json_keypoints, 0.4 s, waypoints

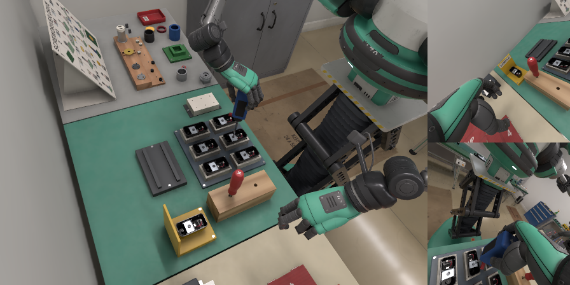R 370 -129 995, -10 6 -99, -74 66 12, 36, tips 14 22 124, 21 72 126, 4 73 125, -14 67 122, -27 67 109. L 442 240 1008, -1 -3 -100, -97 26 0, 54, tips 15 -12 124, 23 -81 125, 6 -81 126, -10 -40 66, -21 -40 59. Base. Camera 775 337 1584, -35 -49 -80, -89 45 11
{"right": {"points": [382.7, -136.3, 1114.4, 390.9, -146.9, 991.9, 349.4, -110.3, 998.7], "thumb": [13.6, 21.9, 124.1], "index": [20.5, 72.3, 125.6], "middle": [3.9, 73.0, 125.3], "ring": [-13.7, 66.9, 122.0], "little": [-27.2, 67.0, 109.1]}, "left": {"points": [443.7, 242.8, 1127.6, 406.8, 249.4, 1007.8, 478.0, 230.1, 1007.6], "thumb": [15.1, -12.2, 124.3], "index": [23.5, -80.9, 125.1], "middle": [6.1, -81.1, 125.5], "ring": [-9.8, -39.9, 66.1], "little": [-21.0, -39.5, 59.5]}, "base": [0.0, 0.0, 0.000]}

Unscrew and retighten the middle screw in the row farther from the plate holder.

{"right": {"points": [385.8, -132.5, 1115.0, 389.7, -137.2, 993.4, 353.4, -119.9, 998.3], "thumb": [7.5, 62.2, 107.1], "index": [20.4, 47.3, 117.4], "middle": [4.5, 57.9, 120.1], "ring": [-11.4, 62.2, 120.8], "little": [-27.1, 66.9, 109.1]}, "left": {"points": [443.5, 243.0, 1127.7, 406.6, 249.6, 1007.8, 477.9, 230.2, 1007.6], "thumb": [15.1, -11.7, 124.3], "index": [23.5, -81.1, 125.1], "little": [-20.7, -39.5, 59.6]}, "base": [0.1, -0.1, 0.000]}
